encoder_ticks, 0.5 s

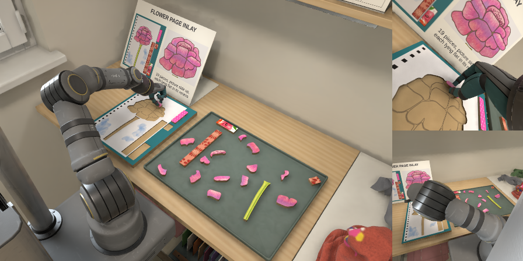R joints -77 51 -49 91 8 23 50, 515 301 30, 7 0 -100, 99 -11 7, 0, tips 13 30 104, 13 48 105, 5 37 58. Torso joints 446. Base. Camera -141 -419 845, 55 44 -71, 64 -77 1
1171,2631,1493,3088,2135,2309,2618,0,13,30,104,13,48,105,5,37,58,446,0,0,2048

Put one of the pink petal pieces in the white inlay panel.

1128,2664,1449,3103,2135,2285,2670,0,13,31,104,13,47,105,5,37,58,446,0,0,2048
